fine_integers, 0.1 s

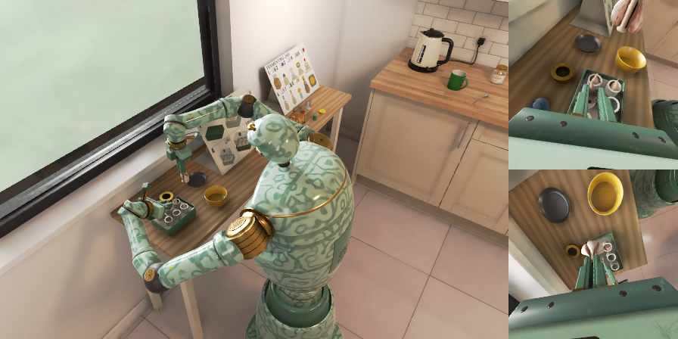R 547 13 1011, 1 1 -100, -96 27 -1, 4. L 566 106 885, 4 -82 -57, -100 -4 -1, 16. Base. Camera -282 815 1983, 39 -64 -66, -85 -52 0
54708,1262,101141,-18841,24967,-21,384,56633,10587,88538,16751,-16119,8878,1588,0,0,0

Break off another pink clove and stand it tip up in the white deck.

54691,1269,101145,-18840,24969,-24,20,56653,10575,87614,16756,-16122,8906,998,1,2,0
